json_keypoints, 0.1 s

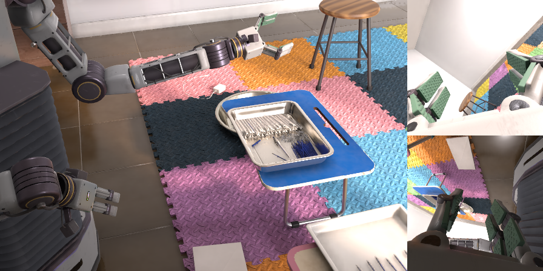R 493 -1 551, -9 66 -74, -97 -22 -8, 54. L 572 807 675, 62 77 15, 68 -43 -59, 107. Camera 1121 -551 1252, -45 70 -56, 86 52 -3
{"right": {"points": [503.2, -80.8, 640.2, 528.5, 6.8, 554.0, 457.0, -9.7, 547.7]}, "left": {"points": [497.8, 714.3, 656.4, 615.2, 779.6, 637.0, 528.6, 834.2, 712.2]}}

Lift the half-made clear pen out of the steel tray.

{"right": {"points": [503.4, -76.9, 638.6, 529.1, 11.8, 553.6, 459.0, -8.4, 543.3]}, "left": {"points": [507.1, 720.2, 653.1, 618.0, 792.5, 623.1, 531.6, 845.2, 699.9]}}
